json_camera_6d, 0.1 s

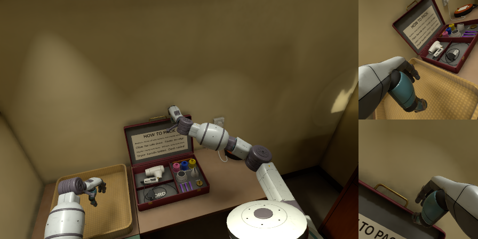R -51 -19 1495, -17 21 96, -23 -96 17, 30, tips 21 33 153, 30 83 154, 5 83 154. L -447 429 1206, 2 82 57, -17 56 -81, 66, tips 22 -15 154, 30 -101 155, 5 -101 154. Base. Camera 1249, -3 -82 -57
{"right": {"position": [-0.051, -0.019, 1.495], "rotation": [-0.959, 0.194, -0.207, -0.230, -0.958, 0.169], "gripper": 0.030, "thumb": [0.021, 0.033, 0.153], "index": [0.030, 0.083, 0.154], "middle": [0.005, 0.083, 0.154]}, "left": {"position": [-0.447, 0.429, 1.206], "rotation": [0.986, 0.075, -0.149, -0.165, 0.564, -0.809], "gripper": 0.066, "thumb": [0.022, -0.015, 0.154], "index": [0.030, -0.101, 0.155], "middle": [0.005, -0.101, 0.154]}, "base": [0.000, 0.000, 0.000]}

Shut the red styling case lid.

{"right": {"position": [-0.051, -0.018, 1.498], "rotation": [-0.959, 0.193, -0.207, -0.230, -0.959, 0.169], "gripper": 0.030, "thumb": [0.021, 0.033, 0.153], "index": [0.030, 0.083, 0.155], "middle": [0.005, 0.083, 0.155]}, "left": {"position": [-0.447, 0.428, 1.206], "rotation": [0.986, 0.075, -0.149, -0.165, 0.564, -0.809], "gripper": 0.066, "thumb": [0.022, -0.014, 0.154], "index": [0.030, -0.101, 0.155], "middle": [0.005, -0.101, 0.154]}, "base": [0.000, 0.000, 0.000]}
